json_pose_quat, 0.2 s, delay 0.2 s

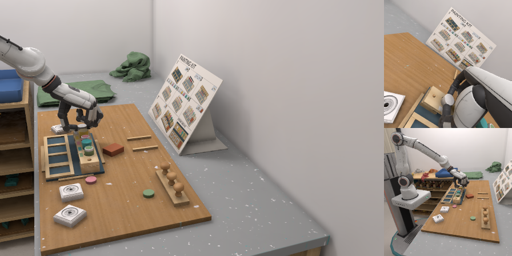R 540 223 863, 3 1 -100, 97 22 3, 13, tips 24 41 153, 25 88 155, 9 64 90, -14 61 80, -31 60 73. Base. Camera 733 -1030 1416, 14 91 -40, 99 -14 4
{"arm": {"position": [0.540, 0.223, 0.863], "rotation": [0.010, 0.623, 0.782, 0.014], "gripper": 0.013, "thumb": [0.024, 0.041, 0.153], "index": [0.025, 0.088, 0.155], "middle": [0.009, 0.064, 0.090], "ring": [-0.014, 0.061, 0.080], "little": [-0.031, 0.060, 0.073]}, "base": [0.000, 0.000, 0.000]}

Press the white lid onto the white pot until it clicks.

{"arm": {"position": [0.539, 0.222, 0.861], "rotation": [0.009, 0.624, 0.782, 0.010], "gripper": 0.014, "thumb": [0.024, 0.040, 0.154], "index": [0.025, 0.089, 0.155]}}
